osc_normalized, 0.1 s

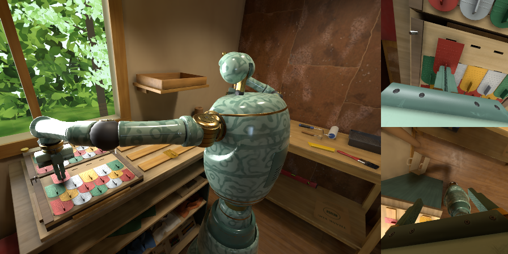R 337 -431 240, 0 1 -100, -86 -50 -1, 110. L 473 634 82, -5 1 -100, 1 -100 -1, 3. Base. Camera -266 687 567, 62 -68 -40, -72 -69 6

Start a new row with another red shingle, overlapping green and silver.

[0.000, 0.000, 0.000, 0.000, 0.000, 0.000, -1.00, -0.003, -0.003, -0.026, 0.000, 0.000, 0.000, 1.00, 0.000, 0.000, 0.000]
